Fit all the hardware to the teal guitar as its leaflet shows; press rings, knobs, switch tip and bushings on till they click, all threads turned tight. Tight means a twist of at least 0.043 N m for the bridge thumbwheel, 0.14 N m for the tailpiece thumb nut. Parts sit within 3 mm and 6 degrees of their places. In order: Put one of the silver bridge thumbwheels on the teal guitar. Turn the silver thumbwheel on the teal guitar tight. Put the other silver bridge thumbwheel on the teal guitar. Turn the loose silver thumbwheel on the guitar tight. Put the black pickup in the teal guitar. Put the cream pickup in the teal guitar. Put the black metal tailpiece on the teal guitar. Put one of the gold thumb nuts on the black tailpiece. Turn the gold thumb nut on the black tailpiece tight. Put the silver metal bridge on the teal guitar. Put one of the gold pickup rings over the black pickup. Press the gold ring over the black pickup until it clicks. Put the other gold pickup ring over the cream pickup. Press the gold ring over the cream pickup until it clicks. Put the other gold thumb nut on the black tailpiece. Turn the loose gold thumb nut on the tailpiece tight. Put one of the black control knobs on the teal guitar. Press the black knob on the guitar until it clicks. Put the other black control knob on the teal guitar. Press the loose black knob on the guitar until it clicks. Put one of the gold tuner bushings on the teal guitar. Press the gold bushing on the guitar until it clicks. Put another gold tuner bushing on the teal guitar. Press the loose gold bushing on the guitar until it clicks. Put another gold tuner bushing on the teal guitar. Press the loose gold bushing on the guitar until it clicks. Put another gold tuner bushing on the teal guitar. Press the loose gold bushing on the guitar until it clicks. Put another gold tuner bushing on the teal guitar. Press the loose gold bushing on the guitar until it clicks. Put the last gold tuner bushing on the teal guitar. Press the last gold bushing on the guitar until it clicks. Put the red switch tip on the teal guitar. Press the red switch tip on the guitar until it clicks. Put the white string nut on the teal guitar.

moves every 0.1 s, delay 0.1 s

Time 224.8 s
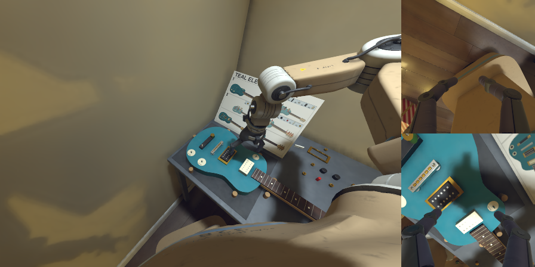C548 R550619330499600501600501498103t500440646i500559647e598528321 L420727208500600500521500598040t500528646i500472647e402603210 E480549

R529501492499538500500
R529501492499538500500
R528501492500538500500e525504483
R529501492500539500500e524503481
R529501492500538500500
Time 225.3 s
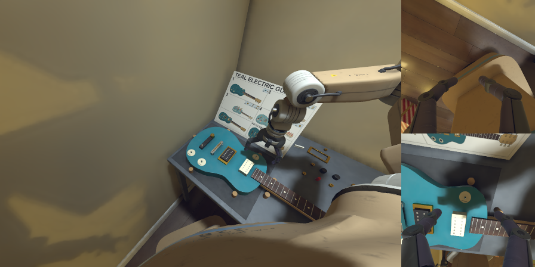C548 R565621326499600501573501432103t500440646i500559647e613531311 L420727208500600500521500598040t500528646i500472647e402603210 E480549

R529501492499538500500
R529501493499538500500
R531501493500539500500
R530501494500538500500
R531501495500538500500
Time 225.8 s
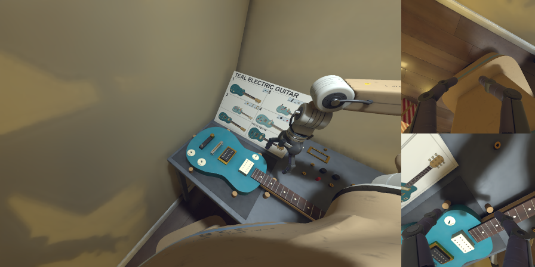C548 R581622323498600500511501401103t500440646i500559647e625536298 L420727208500600500521500598040t500528646i500472647e402603210 E480549

R532501496500539500500
R532501498500538500500
R532501499499538500500
R532501501499538500500
R533501503500538500500
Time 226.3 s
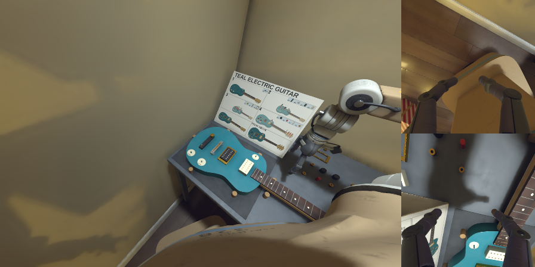C548 R599623323498600500442499419103t500440646i500559647e632539284 L420727208500600500521500598040t500528646i500472647e402603210 E480549

R534500505500538499500
R535500507499538499500
R535500509499537500500
R536500511500538499500
R536500512500538499500
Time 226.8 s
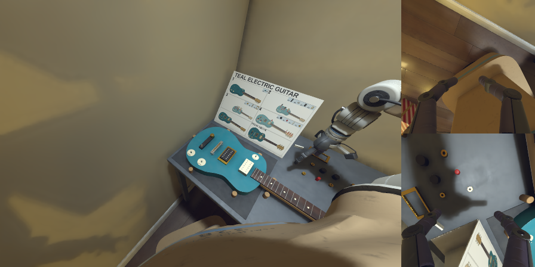C548 R618624328498600500403498477103t500440646i500559647e634540280 L420727209500600500521500598040t500528646i500472647e402603210 E480549

R536500514500538499500
R537501516500539499500
R537502517500538499500
R537503517499536499500
R534505517499534498500
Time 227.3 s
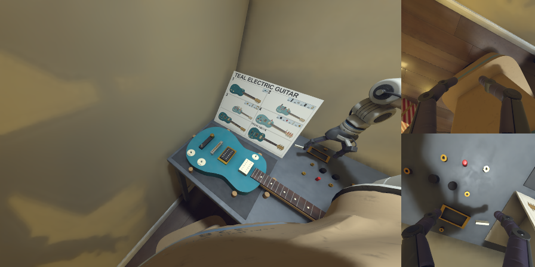C548 R638626337498600500411498546103t500440646i500559647e630539288 L420727208500600500521500598040t500528646i500472647e402603210 E480549

R528508514500528498500
R520510510501520498500
R512509506501512499500
R505503503
R501499500
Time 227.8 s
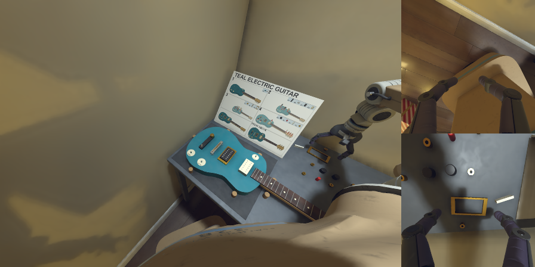C548 R648631342499600500431499573103t500440646i500559647e624541298 L420727208500600500521500598040t500528646i500472647e402603210 E480549

hold
R499498498500500499500
R499498499
hold
R499504499
